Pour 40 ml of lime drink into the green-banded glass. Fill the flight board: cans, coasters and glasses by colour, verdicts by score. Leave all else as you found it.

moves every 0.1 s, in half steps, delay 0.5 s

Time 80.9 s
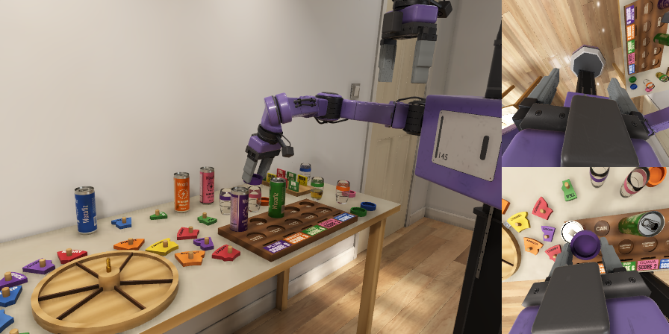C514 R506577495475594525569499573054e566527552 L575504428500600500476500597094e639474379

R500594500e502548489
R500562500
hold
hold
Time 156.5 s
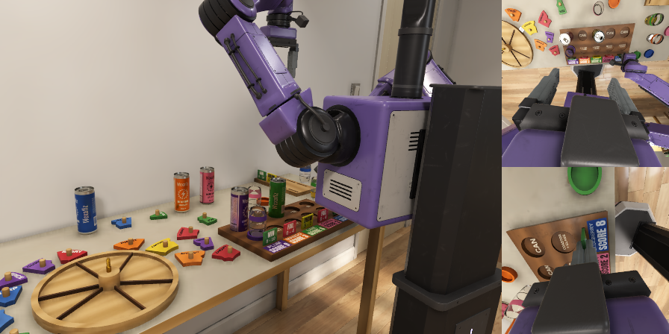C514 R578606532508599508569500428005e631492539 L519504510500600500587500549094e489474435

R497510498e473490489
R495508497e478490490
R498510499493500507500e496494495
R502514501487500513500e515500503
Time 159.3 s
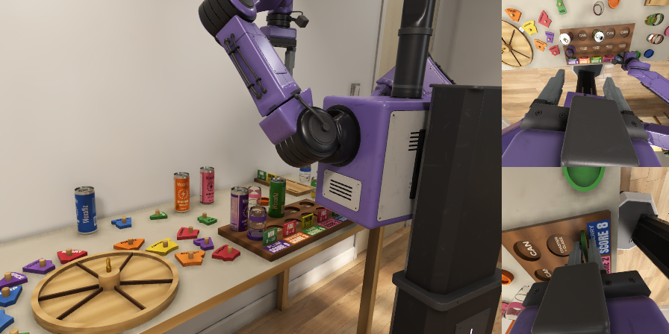C514 R578612532500600500569500428015e629490537 L519505510500600500587500549075e489474435

R439410562 L409588538500470500500
R428414574e501506503 L409590538500470500500
R426418578e487510508 L409590538500468500500
R434428569e481512507 L409590535502468501500
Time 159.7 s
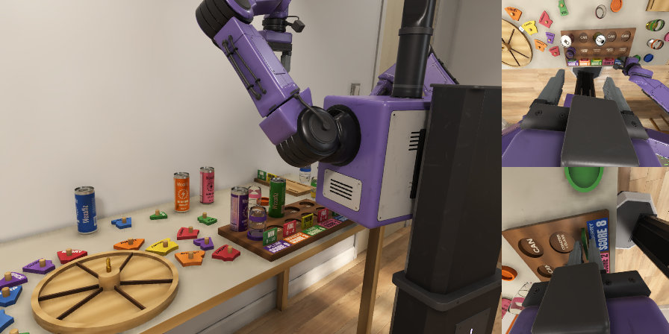C514 R578607532500600500569500428015e629486534 L515509512500600500584500554075e486476436

R447442553e479508505 L409590535502468501500
R466462532 L409588535502470501500
R483480518 L410588536500470500500
R496494507 L410588536500470500500
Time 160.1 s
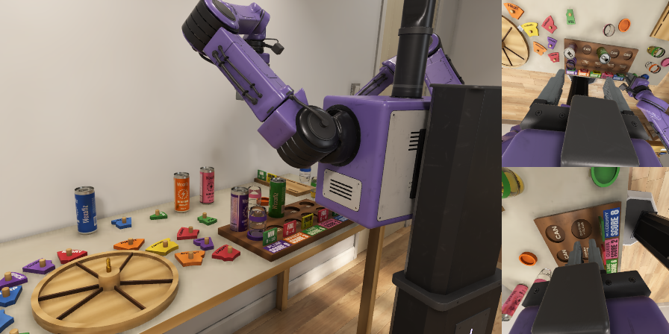C514 R569592541500600500569500428015e632482531 L500523518500600500574500567075e479482438

L409590535502468501500
L408588537502468501500
L408588537502468501500
L409588538500470500500
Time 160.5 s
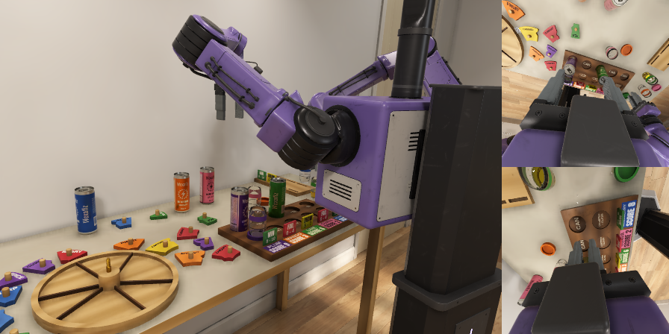C514 R559581551500600500569500428015e629484532 L484538524500600500560500580075e474490441

L412590537502470501500
L413590535502470501500
L416588535501472503500
L430582528501476503500
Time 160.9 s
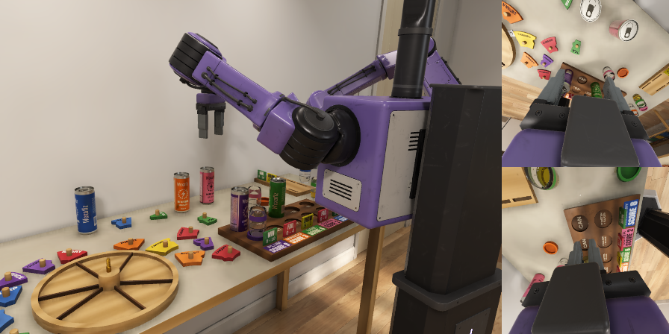C514 R559580552500600500569500428015e629484532 L469554530501600500545500589075e471498446

L455570520
L479548510502492501500
L494524506
hold
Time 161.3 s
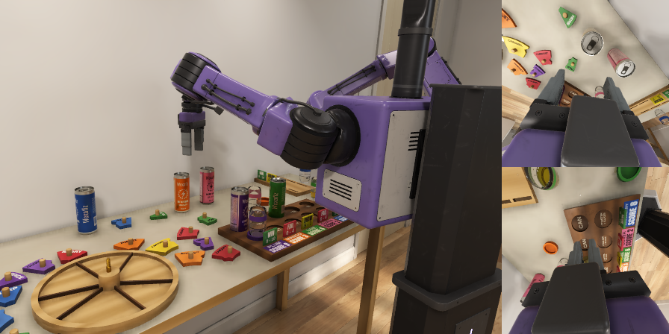C514 R559580552500600500569500428015e629484532 L454569536501600500528500596075e471507454

hold
hold
L500500500
hold
